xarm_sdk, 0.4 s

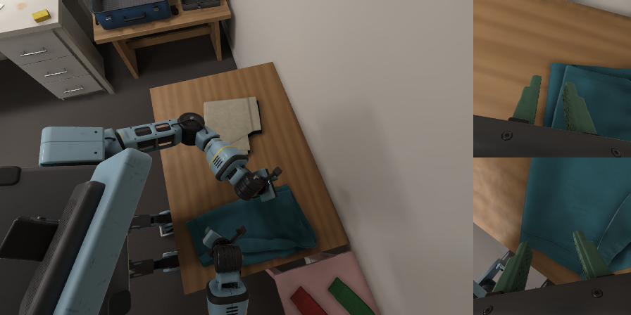R 370 -43 884, -20 38 -90, 63 -66 -42, 51. L 649 96 896, 62 10 -77, 10 -99 -5, 28. Base. Camera 446 -76 1763, 8 34 -94, 98 -21 0
right.set_servo_cartesian([370.5, -42.5, 884.5, -155.2, -6.1, 40.9])
right.set_gripper_position(397)
left.set_servo_cartesian([649.0, 95.8, 896.5, -176.2, -39.1, 3.4])
left.set_gripper_position(214)
base.move(0.0, 0.0, 0.0)

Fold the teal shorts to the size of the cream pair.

right.set_servo_cartesian([373.4, -40.3, 882.4, -160.7, -7.0, 53.7])
right.set_gripper_position(505)
left.set_servo_cartesian([592.8, 117.8, 900.3, -173.8, -34.8, -14.8])
left.set_gripper_position(245)
base.move(0.0, -0.1, 0.0)
